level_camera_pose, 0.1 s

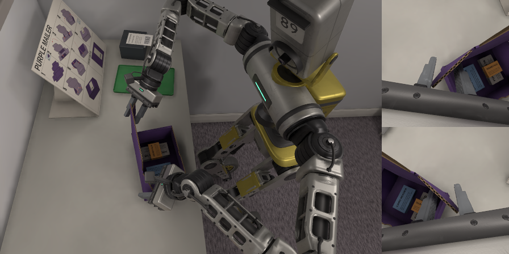R -139 741 511, -43 75 -50, -76 0 65, 33. L -69 740 262, -63 75 21, 31 0 95, 34. Base. Camera 892, 7 84 54, 100 -8 0
R465685378457575450424500565033 L483685315437575521531500595034 B500500500

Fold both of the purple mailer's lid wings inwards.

R467685376452577457433499574029 L484685318437577512519500598030
